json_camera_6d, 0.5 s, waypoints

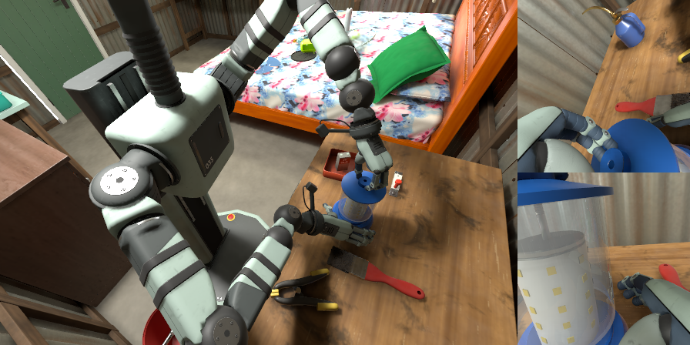R 254 129 651, 62 -11 78, 73 47 -51, 81, tips 13 -31 89, 18 110 89, 3 111 91, -11 111 87. L 257 20 557, 10 65 76, -45 -65 62, 23, tips 12 -21 104, 20 -56 105, 5 -57 105, -8 -36 47. Base. Camera 1398, -10 -66 -75
{"right": {"position": [0.254, 0.129, 0.651], "rotation": [0.307, -0.878, -0.367, 0.726, 0.465, -0.506], "gripper": 0.081, "thumb": [0.013, -0.031, 0.089], "index": [0.018, 0.110, 0.089], "middle": [0.003, 0.111, 0.091], "ring": [-0.011, 0.111, 0.087]}, "left": {"position": [0.257, 0.020, 0.557], "rotation": [-0.889, 0.402, -0.222, -0.447, -0.648, 0.617], "gripper": 0.023, "thumb": [0.012, -0.021, 0.104], "index": [0.020, -0.056, 0.105], "middle": [0.005, -0.057, 0.105], "ring": [-0.008, -0.036, 0.047]}, "base": [0.000, 0.000, 0.000]}

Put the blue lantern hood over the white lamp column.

{"right": {"position": [0.254, 0.129, 0.651], "rotation": [0.307, -0.878, -0.367, 0.726, 0.466, -0.506], "gripper": 0.081, "thumb": [0.012, -0.031, 0.089], "index": [0.018, 0.110, 0.089], "middle": [0.003, 0.111, 0.091], "ring": [-0.011, 0.110, 0.088]}, "left": {"position": [0.260, 0.036, 0.574], "rotation": [-0.889, 0.402, -0.222, -0.447, -0.648, 0.617], "gripper": 0.008, "thumb": [0.014, -0.041, 0.098], "index": [0.019, -0.046, 0.102], "middle": [0.004, -0.047, 0.101], "ring": [-0.008, -0.035, 0.048]}, "base": [0.000, 0.000, 0.000]}
